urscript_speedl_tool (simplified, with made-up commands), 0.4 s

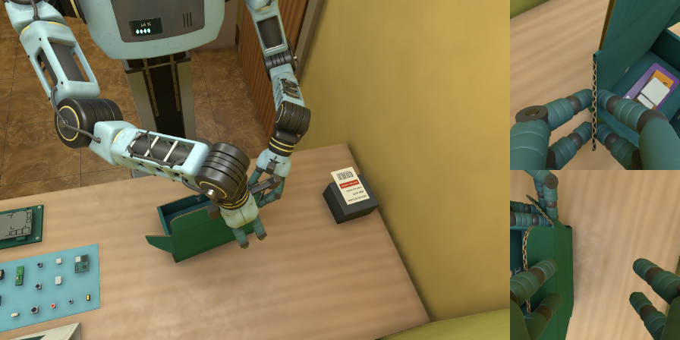R 46 645 254, 22 97 2, 42 -7 -91, 69, tips 18 -43 131, 19 43 131, -19 43 131, -19 -42 131. L 95 750 360, -25 77 -59, -92 -1 38, 0, tips 19 5 131, 19 -7 130, -19 -7 131, -19 5 131. Base. Camera 915, 9 86 51, 99 -11 0

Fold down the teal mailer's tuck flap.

right: speedl(in_tool([-0.007, -0.100, 0.021, -0.01, -0.01, 0.00]), a=5)
right: rq_move(96)
right: set_thumb([0.000, 0.000, 0.000])
right: set_index([0.000, 0.000, 0.000])
right: set_middle([0.000, 0.000, 0.000])
right: set_ring([0.000, -0.002, 0.004])
left: speedl(in_tool([0.001, 0.000, 0.001, 0.00, 0.00, 0.00]), a=5)
left: rq_move(255)
left: set_thumb([0.000, 0.000, 0.000])
left: set_index([0.000, 0.000, 0.000])
left: set_middle([0.000, 0.000, 0.000])
left: set_ring([0.000, 0.000, 0.000])
set_base([0.000, 0.000, 0.000])
